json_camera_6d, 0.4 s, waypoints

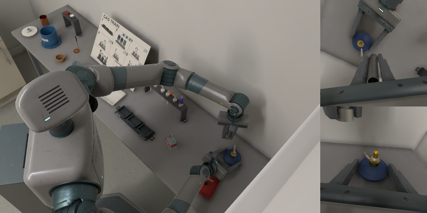R 364 254 1483, 72 -17 67, 59 65 -47, 89. L 324 141 1408, 1 59 81, -99 -13 10, 27. Base. Camera 2207, 1 -59 -81
{"right": {"position": [0.364, 0.254, 1.483], "rotation": [0.354, -0.738, -0.574, 0.594, 0.652, -0.472], "gripper": 0.089}, "left": {"position": [0.324, 0.141, 1.408], "rotation": [-0.164, 0.796, -0.583, -0.986, -0.127, 0.104], "gripper": 0.027}, "base": [0.000, 0.000, 0.000]}

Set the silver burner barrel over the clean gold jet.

{"right": {"position": [0.364, 0.254, 1.483], "rotation": [0.353, -0.737, -0.576, 0.594, 0.652, -0.471], "gripper": 0.079}, "left": {"position": [0.369, 0.201, 1.413], "rotation": [0.528, 0.691, -0.494, -0.849, 0.419, -0.321], "gripper": 0.000}, "base": [0.000, 0.000, 0.000]}
